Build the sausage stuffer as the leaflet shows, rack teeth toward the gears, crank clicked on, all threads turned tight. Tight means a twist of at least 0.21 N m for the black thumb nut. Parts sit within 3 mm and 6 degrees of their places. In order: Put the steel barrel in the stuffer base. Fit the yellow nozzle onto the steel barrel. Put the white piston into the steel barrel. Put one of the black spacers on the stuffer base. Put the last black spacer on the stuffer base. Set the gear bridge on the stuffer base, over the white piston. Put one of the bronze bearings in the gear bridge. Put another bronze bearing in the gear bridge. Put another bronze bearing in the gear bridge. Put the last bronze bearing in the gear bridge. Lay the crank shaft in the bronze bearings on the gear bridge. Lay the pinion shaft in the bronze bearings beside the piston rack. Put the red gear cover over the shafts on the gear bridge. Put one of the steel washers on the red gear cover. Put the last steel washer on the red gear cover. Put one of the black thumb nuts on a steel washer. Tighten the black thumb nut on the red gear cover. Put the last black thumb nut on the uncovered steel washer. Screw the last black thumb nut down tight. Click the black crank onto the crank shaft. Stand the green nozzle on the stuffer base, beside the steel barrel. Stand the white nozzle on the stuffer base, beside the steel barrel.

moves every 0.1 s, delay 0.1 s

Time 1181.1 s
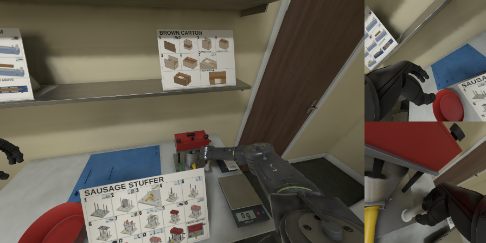C535 R543680391501600501554498584022t512516605i513563605m505537557r491534550l482534546e567591322 L390570300500600499543499410036t513485604i520436606m505436605r492466555l482467550e373545210 E475535

Rm500499504r500500502
hold
Rr500500502
Rm500500501r500500502l500500501
hold
Rr500500502
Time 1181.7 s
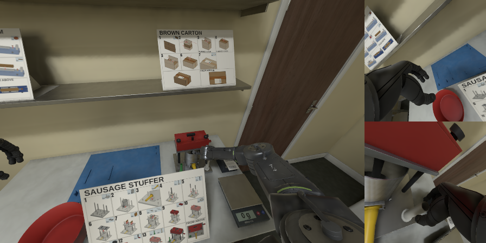C535 R543680391501600501554498584022t512515605i513563605m505536562r491534554l482533550e567591322 L390570300500600499543499410036t513485604i520436606m505436605r492466555l482467550e373545210 E475535

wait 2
R500490498
R501479497
R505466492
R512459485
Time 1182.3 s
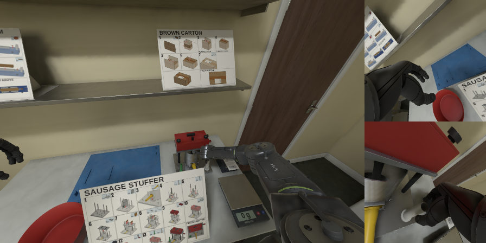C535 R543677391501600502554498584022t512515605i513563605m505536562r491534555l482533550e569589322 L390570300500600499543499410036t513485604i520436606m505436605r492466555l482467550e373545210 E475535

R523460473
R533465462
R539470453
R541473451
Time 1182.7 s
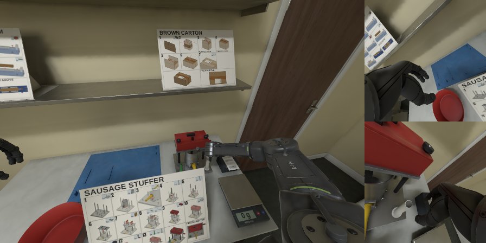C535 R549665384501600502554498584022t512515605i513563605m505536562r491534556l482533550e583581319 L390570300500600499543499410036t513485604i520436606m505436605r492466555l482467550e373545210 E475535

R537476455
R531481463
R520487475
hold
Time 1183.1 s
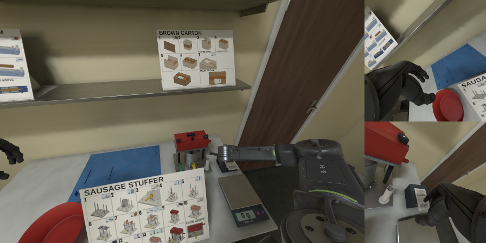C535 R560657370501600502554497584022t512515605i513563605m505536562r491534556l482533550e598574309 L390570300500600499543499410036t513485604i520436606m505436605r492466555l482467550e373545211 E475535

hold
hold
R501500498
hold
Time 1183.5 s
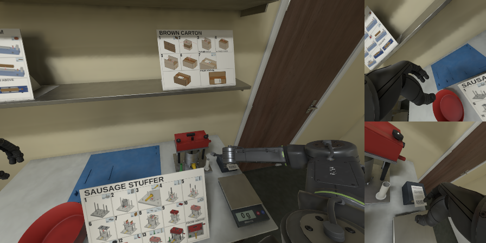C535 R563656367501600502554498584022t512515605i513563605m505536562r491534556l482533550e601572306 L390570300500600499543499410036t513485604i520436606m505436605r492466555l482467550e373545211 E475535

hold
hold
R501499498
hold
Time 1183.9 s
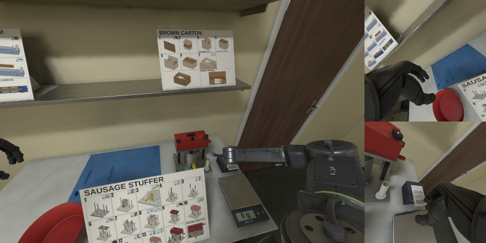C535 R563656367501600501554498584022t512515605i513563605m505536562r491534556l482533550e601572306 L390570300500600500543499410036t513485604i520436606m505436605r492466555l482467550e373545210 E475535

hold
hold
hold
hold
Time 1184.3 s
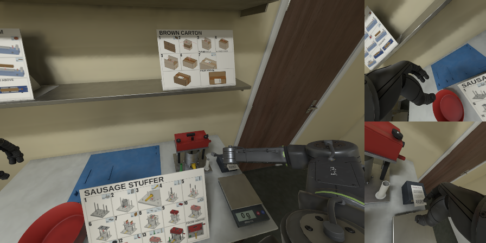C535 R563656367501600501554498584022t512515605i513563605m505536562r491534556l482533550e601572306 L390570300500600499543499410036t513485604i520436606m505436605r492466555l482467550e373545210 E475535

hold
hold
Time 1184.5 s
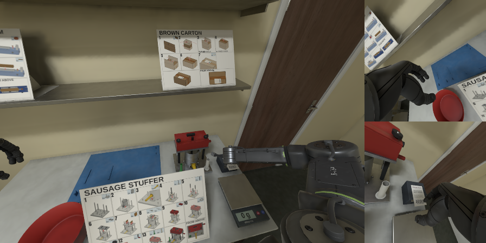C535 R563656367501600501554498584022t512515605i513563605m505536562r491534556l482533550e601572306 L390570300500600499543499410036t513485604i520436606m505436605r492466555l482467550e373545210 E475535

hold
hold
hold
hold
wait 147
done
